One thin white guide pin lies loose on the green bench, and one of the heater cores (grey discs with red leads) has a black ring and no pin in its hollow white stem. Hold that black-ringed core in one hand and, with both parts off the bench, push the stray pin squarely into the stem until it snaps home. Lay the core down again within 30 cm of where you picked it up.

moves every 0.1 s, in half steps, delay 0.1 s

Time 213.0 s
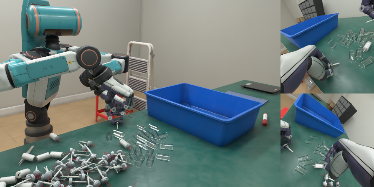C517 R486576438500600500598500519000t517541603i520551602m506534580r492529572l483528567e387546409 L478600476506591459401500484003t515468622i516435623m507465586r492469577l482468569e473555570

R497504513496490518500 L497456504499502498500
R495510521492488520500 L494462510496506488500
R491514527493488521500 L492468515493510477500
R486516534493488521500 L488474521491512473500e507478528
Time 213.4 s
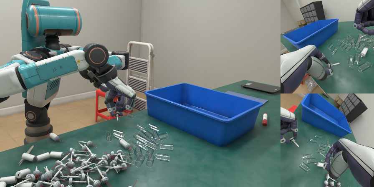C517 R485577440489599497596511526000t517541603i520551602m506534580r492529572l483528567e394549410 L478591476507590458401501485003t515468622i516435623m507465586r492469577l482468569e474551572

R486520538493488521500 L487478527491512473500e508478534
R485522541493488521500 L481482534491514473500
R487522540493488521500 L479488538493514472500
R488520538493486521500 L481492534493512472500
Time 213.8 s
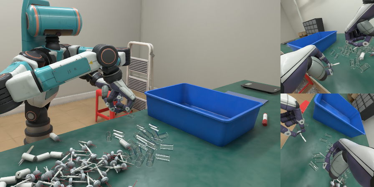C517 R481581448472595489589530534000t517541603i520551602m506534580r492529572l483528567e403553411 L475585482523584450403523495003t515468622i516435623m507465586r492469577l482468569e475547579

R488520533494486523500 L485494528491512473500
R489518528495488521500 L486500516491512473500e502494517
R491516527496490518500 L489506505492512475500e500496504
R489516523496494511500 L492512493496508482500
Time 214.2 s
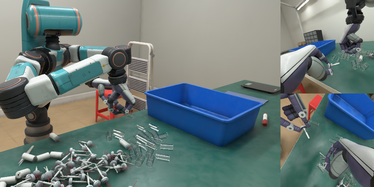C517 R479585454460590482580544540000t517541603i520551602m506534580r492529572l483528567e413556414 L473584488533575443408540501003t515468622i516435623m507465586r492469577l482468569e476546584

R489518523 L495516485498504492500
R490516521 L495514478
R491512518 L498514479
R494508510 L500510487
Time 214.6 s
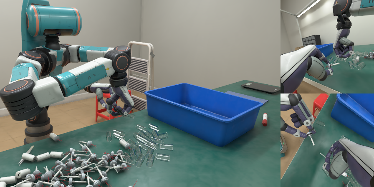C517 R476589460455587479576550542000t517541603i520551602m506534580r492529572l483528567e415558415 L471587485538570439414550504003t515468622i516435623m507465586r492469577l482468569e476548581

R497502504
hold
hold
hold
R496504506506498504500
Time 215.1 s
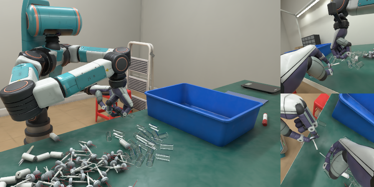C517 R476590461455587479576550542000t517541603i520551602m506534580r492529572l483528567e415558415 L471588483538570439413550504003t515468622i516435623m507465586r492469577l482468569e475549580

R496508511512496505500
R498508510509496504500
R499502507
hold
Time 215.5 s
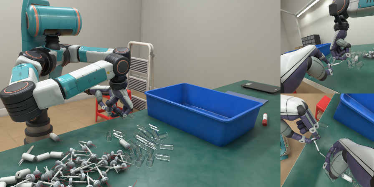C517 R475592463453586483574550546000t517541603i520551602m506534580r492529572l483528567e415559416 L471588483538570439413550504003t515468622i516435623m507465586r492469577l482468569e475549580

hold
R498498501
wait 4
R498500501497500499500
R499500503496500497500
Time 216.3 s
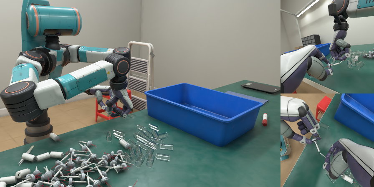C517 R475592463453586483573550546000t517541603i520551602m506534580r492529572l483528567e415559416 L471588483538570439413550504003t515468622i516435623m507465586r492469577l482468569e475549580

hold
hold
R498498501
hold
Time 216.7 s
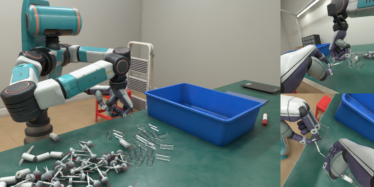C517 R475592464454587481574550546000t517541603i520551602m506534580r492529572l483528567e416559416 L471588483538570439413550504003t515468622i516435623m507465586r492469577l482468569e475549580

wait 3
R501500502
R501500502503498501500
R499500503
R499500503
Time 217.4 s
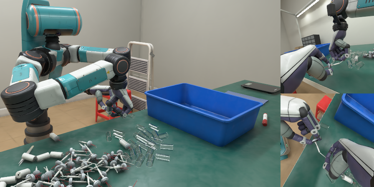C517 R475592464453587482574549546000t517541603i520551602m506534580r492529572l483528567e416559416 L471588483538570439413550504003t515468622i516435623m507465586r492469577l482468569e475549580

hold
R499498503
R499498503
hold
